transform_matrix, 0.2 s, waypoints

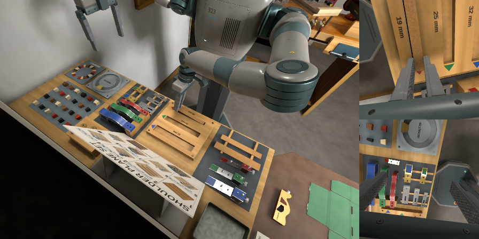R 449 -372 287, 0 0 -100, -100 1 0, 128. L 430 -40 47, 17 -9 -98, 99 0 17, 18. Base. Camera 870 211 649, -51 -28 -81, -51 86 3
right matrix: -0.015 -1.000 -0.004 0.449 -1.000 0.015 0.003 -0.372 -0.003 0.004 -1.000 0.287; gripper: 0.128
left matrix: 0.015 0.986 0.167 0.430 0.996 0.000 -0.091 -0.040 -0.089 0.167 -0.982 0.047; gripper: 0.018
base: 0.000 0.000 0.000

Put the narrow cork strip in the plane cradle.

left matrix: 0.021 0.991 0.131 0.428 0.996 -0.009 -0.085 -0.039 -0.083 0.132 -0.988 0.044; gripper: 0.000
